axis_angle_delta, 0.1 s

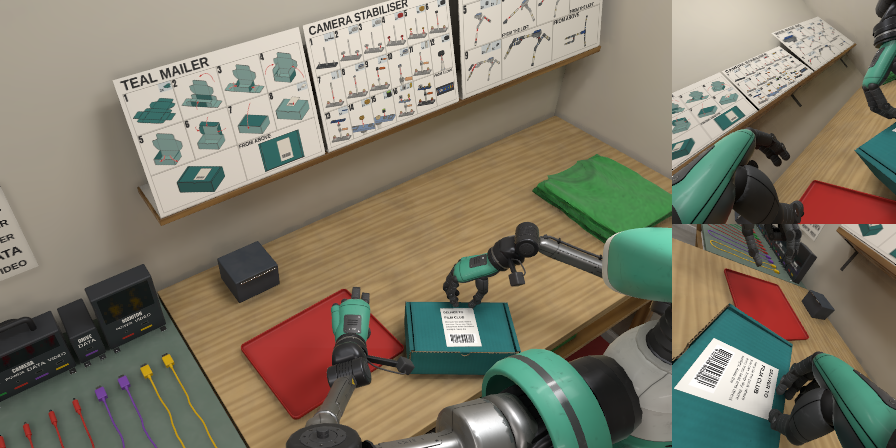R 479 9 931, -4 4 -100, 55 83 2, 21, tips 17 30 124, 21 65 125, 4 67 126, -13 65 122, -27 68 109. L 470 279 1010, 57 -26 -78, -70 33 -63, 53, tips 15 -13 124, 23 -81 125, 6 -81 125, -10 -40 66, -21 -39 60. Base. Camera -299 624 2019, 70 -27 -66, -38 -93 -2

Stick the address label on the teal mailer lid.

right position: 0.4 -0.5 -0.8; rotation: -0.82 0.56 -0.14 0.6; gripper: 2.7; thumb: -0.6 -0.5 0.1; index: 0.0 0.0 0.0; middle: -0.1 0.3 0.2; ring: 0.0 0.0 0.0; little: 0.0 0.0 0.0
left position: 0.5 0.7 0.0; rotation: 0.33 0.94 -0.05 0.8; gripper: 5.3; thumb: 0.0 0.0 0.0; index: 0.0 0.0 0.0; middle: 0.0 0.0 0.0; ring: 0.0 0.0 -0.1; little: 0.0 0.0 0.0
base: 0.0 0.0 0.0
